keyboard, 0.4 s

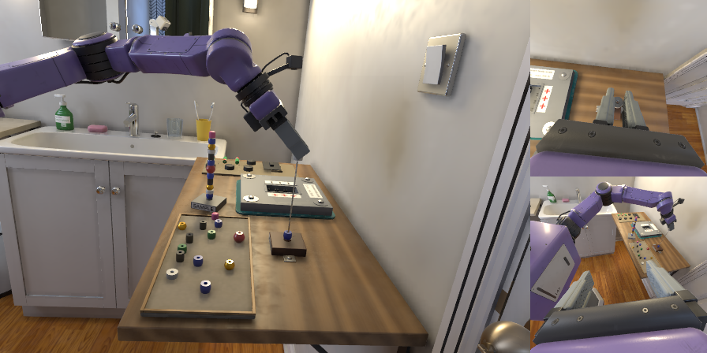R -408 -61 211, 23 50 83, 96 -25 -11, 94. L 79 141 625, 68 73 -1, -1 0 -100, 18. Camera 1216, 3 31 95, 100 -9 0

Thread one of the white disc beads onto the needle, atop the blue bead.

L> f56 x6
